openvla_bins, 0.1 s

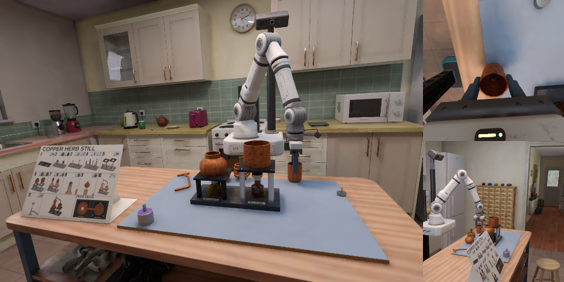R 364 114 937, 7 98 20, -28 21 -94, 57. Base. Camera 402, -7 -98 -20

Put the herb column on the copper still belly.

125 119 127 128 128 128 110 128 128 128
